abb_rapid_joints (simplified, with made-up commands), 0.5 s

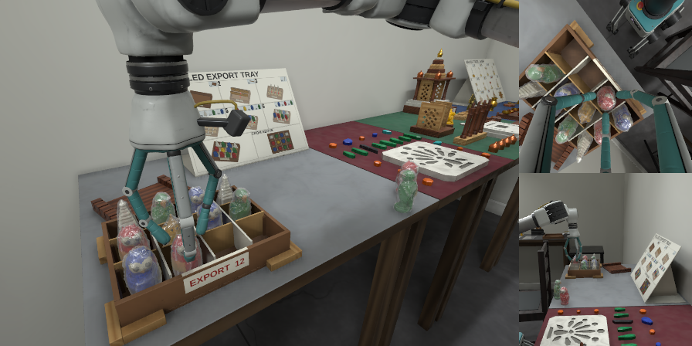R joints 123 8 -96 106 107 -84 -12, 521 129 81, 4 -2 -100, -30 95 -3, 46, tips 0 -28 199, 27 15 199, -24 15 199. Torso joints 203. Base. Camera 211 219 320, 74 -53 -41, -58 -81 -1
MoveAbsJ [122.7,8.4,-95.6,105.7,107.4,-83.5,-12.3], v10, fine, tool0;
g_MoveTo 45.6;
Set_thumb [0.0,-28.2,199.3];
Set_index [27.0,15.3,199.4];
Set_middle [-24.4,14.6,198.9];
Set_torso [202.7];
Set_base [0.0,0.0,0.0];

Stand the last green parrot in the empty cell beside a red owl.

MoveAbsJ [131.1,19.6,-92.8,111.8,117.0,-88.2,1.8], v200, fine, tool0;
g_MoveTo 48.6;
Set_thumb [0.0,-30.5,199.3];
Set_index [27.6,15.7,199.3];
Set_middle [-27.0,15.3,199.8];
Set_base [0.1,-0.1,0.0];
